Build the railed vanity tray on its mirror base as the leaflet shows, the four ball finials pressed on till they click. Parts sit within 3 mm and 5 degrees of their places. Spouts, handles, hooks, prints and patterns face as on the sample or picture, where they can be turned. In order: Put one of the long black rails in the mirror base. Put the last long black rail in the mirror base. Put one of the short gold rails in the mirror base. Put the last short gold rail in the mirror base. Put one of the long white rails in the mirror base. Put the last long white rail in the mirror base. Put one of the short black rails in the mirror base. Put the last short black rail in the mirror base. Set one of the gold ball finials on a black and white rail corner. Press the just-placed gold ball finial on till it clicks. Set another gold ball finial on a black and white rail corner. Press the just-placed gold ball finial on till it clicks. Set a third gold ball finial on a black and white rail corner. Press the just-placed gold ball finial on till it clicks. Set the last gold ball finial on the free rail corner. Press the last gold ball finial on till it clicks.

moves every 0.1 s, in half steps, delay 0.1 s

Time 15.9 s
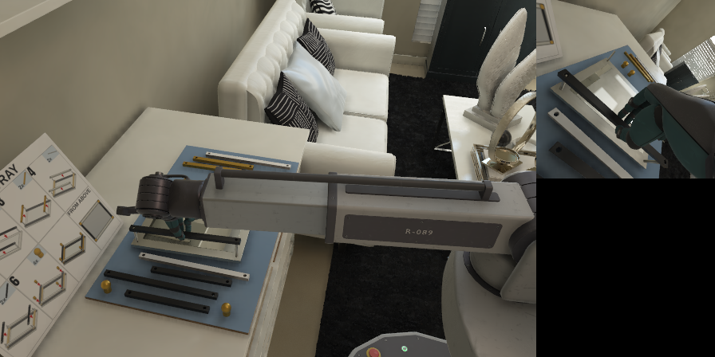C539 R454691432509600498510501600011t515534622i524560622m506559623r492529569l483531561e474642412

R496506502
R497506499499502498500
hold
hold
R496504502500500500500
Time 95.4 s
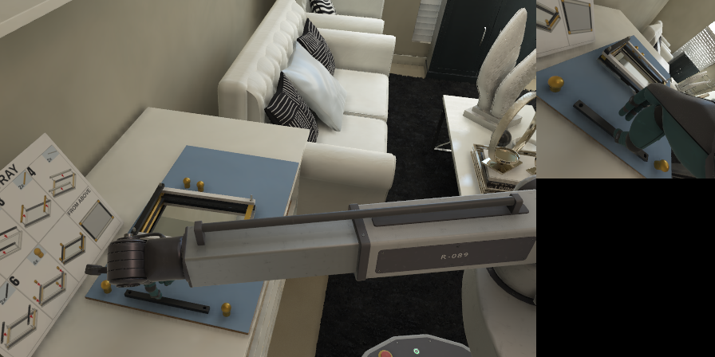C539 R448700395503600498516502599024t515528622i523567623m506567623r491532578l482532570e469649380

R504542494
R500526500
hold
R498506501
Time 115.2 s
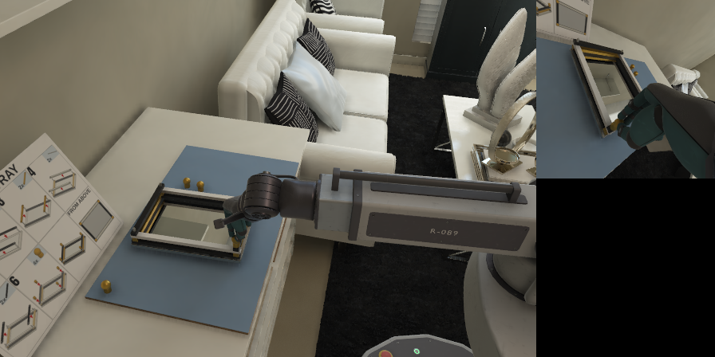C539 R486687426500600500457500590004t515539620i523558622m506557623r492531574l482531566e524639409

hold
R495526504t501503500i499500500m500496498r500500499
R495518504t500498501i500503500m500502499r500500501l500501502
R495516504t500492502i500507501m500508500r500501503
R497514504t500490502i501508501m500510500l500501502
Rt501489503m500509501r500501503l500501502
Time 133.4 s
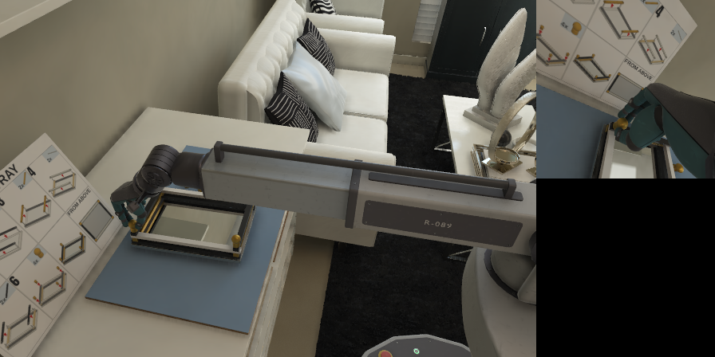C539 R423689436500600500410500544016t515531622i523562623m506562623r491531576l482532569e472642431

R496498502r500499496l501500497
R496494502r500499496
R497494504t501507498r500499496l501500498
R497496504i500498500r500499496l501500498
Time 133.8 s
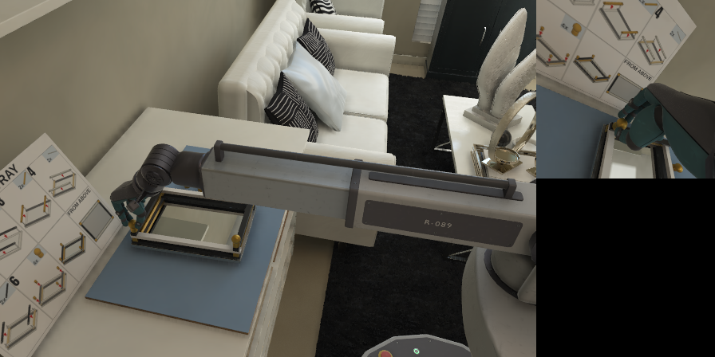C539 R422688436500600500410500544016t515531623i523562623m506562622r492530572l483531564e472640431

Rt501508498i500498500m500497500
Rr500500497l501500499
Ri500499500m500498500r500500497l501500499
Rt500505499i500499500r500500498
Rt500502500m500500499r499500500l500500501
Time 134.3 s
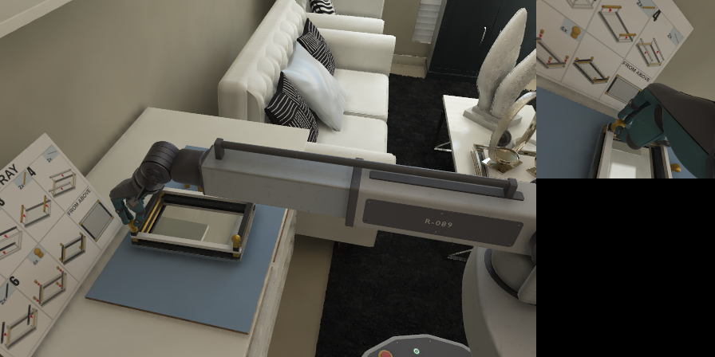C539 R423687436500600500410500544011t515534622i523560622m506559622r492529569l483531561e472640431

R496504502t500499500i500501500m500501500r500500501l500500501
R498502501
R499500503t500499499i500502500m500502500
R499496503t500499499i500502500m500502500
R499492503t500497500i500505500m500504500r500501502l500501502
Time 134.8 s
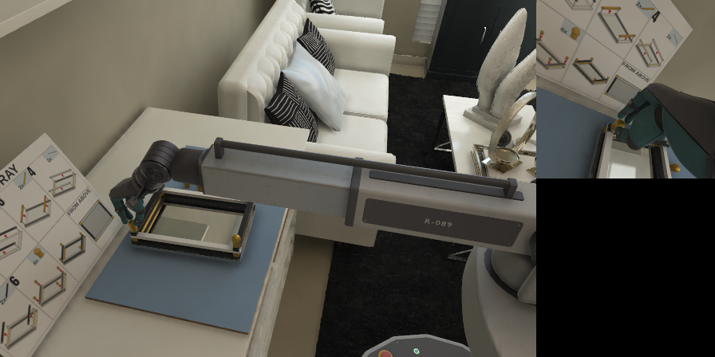C539 R422686436500600500410500544014t515532622i523561623m506561622r492529570l483531562e472639431

R498488501t500493500i500508500m500508500r500501503l500500504
R498484501t500492500i500509500m500509500r499501506l500500505
R497484504m500507501l500501505
R497488504l500501505
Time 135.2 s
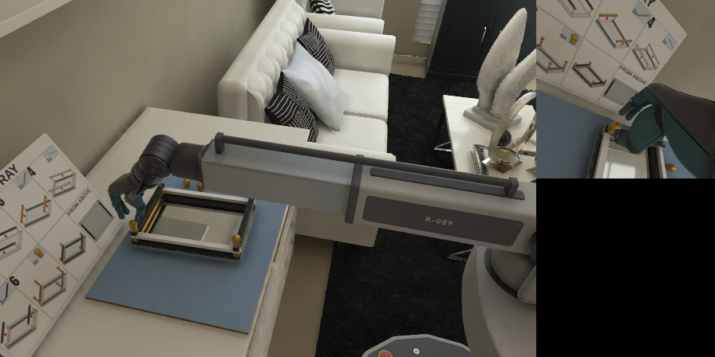C539 R423682436500600500410500544030t515525622i523570623m506570622r491530576l482531567e472635431

R497492504r500501502l500501502
R498496501m500501500l500501502
Rl500501502
hold
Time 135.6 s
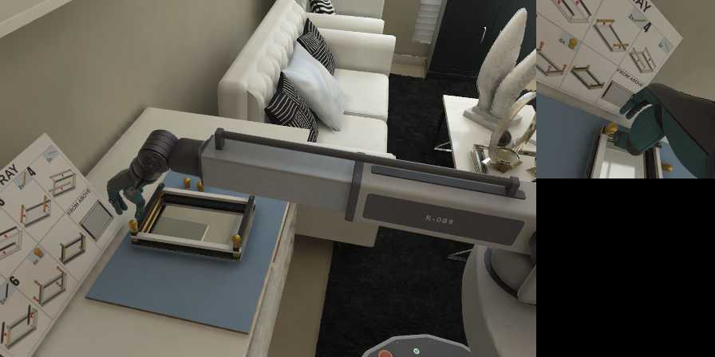C539 R422680436500600500410500544033t515524622i523571623m506572623r491531578l482532570e472634431

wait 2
R507504525
R517504551500504500500
R527506576498512501500
R532506587500520500500
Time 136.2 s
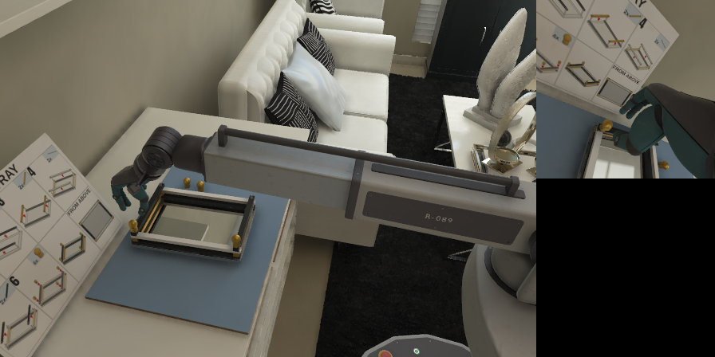C539 R425680443500600500411500546033t515523622i523571623m506572623r491531578l482532570e475634438

R538506599500526500500
R539506603499530498500
R538506606499532498500
R539506608502534499500
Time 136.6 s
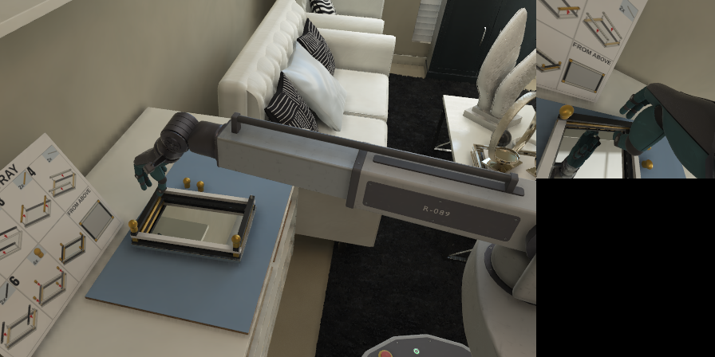C539 R433680464500600499422500563033t515523622i523571623m506572623r491531578l482532570e480634452

R539514608502532499500
R538526601500528500500
R532542587500522500500
R523556569502516499500
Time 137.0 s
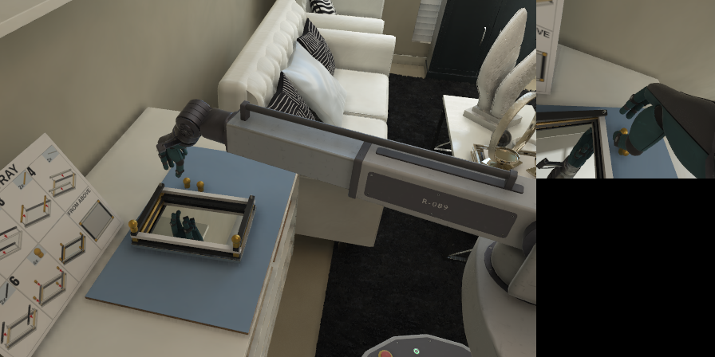C539 R442684486499600499438500578033t515523622i523571623m506572623r491531578l482532570e484639467

R515558546502510499500
R508550527
R504534514
R501514506
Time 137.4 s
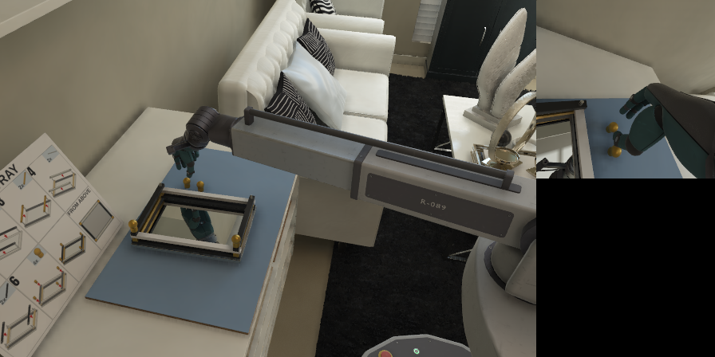C539 R445694494499600500442500582033t515523622i523571623m506572623r491531578l482532570e485647471

hold
hold
R495524503499500498500
R492542502498498496500
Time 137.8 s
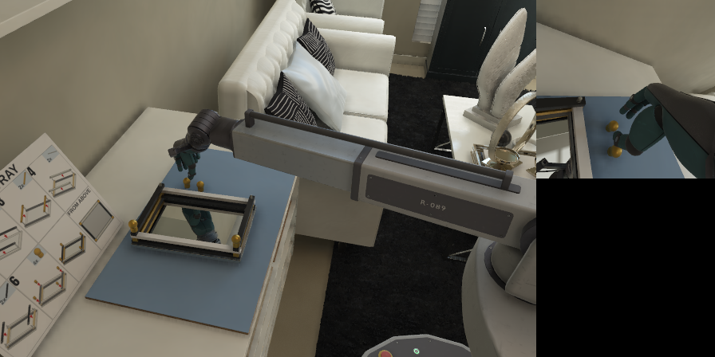C539 R445694494499600500442499582033t515523622i523571623m506572623r491531578l482532570e486647471

R492546502
R495536503
R497522504
hold
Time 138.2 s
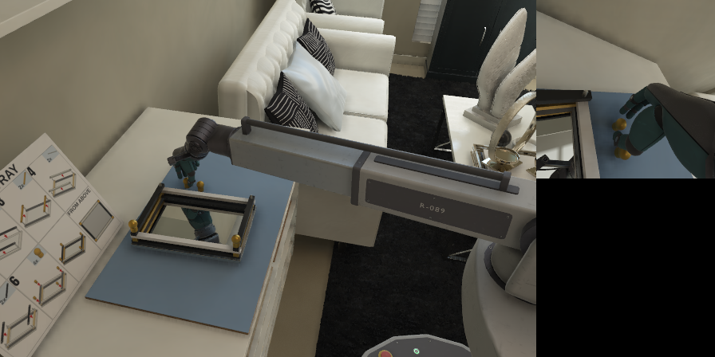C539 R444702495501600500442501581033t515523622i523571623m506572623r491531578l482532570e484654472

hold
Rt500501500m500498500
Rt500504500i500496500m500495500
R498506501
Rt500504500i500496500m500495500
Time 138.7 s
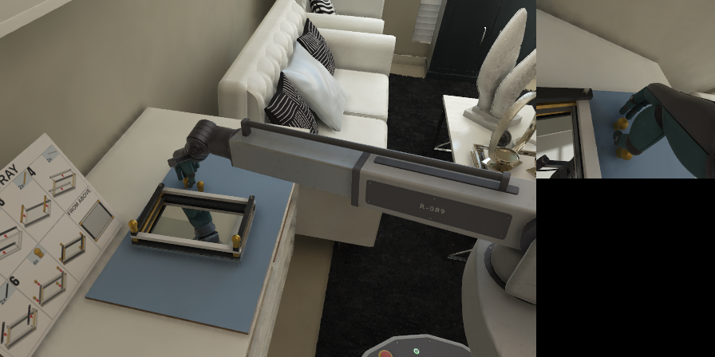C539 R444703495501600500442501581027t515526622i523568623m506568623r491531578l482532570e484654472

Rt500504500i500496500m500495500
Ri500496500m500495500
Rt500503500i500496500m500495500
Rt500504500i500496500m500495500
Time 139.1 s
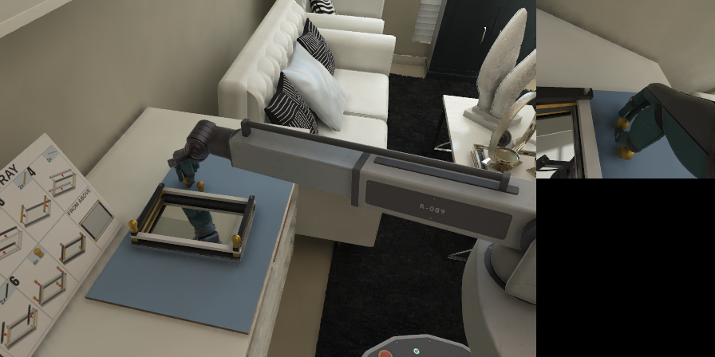C539 R444703495501600500442501581019t515530622i523564623m506562623r491531578l482532570e484654472

Rt500501500i500496499m500497500
Rt500499500i500496499m500500499
hold
Rt500504499i500502500m500497499
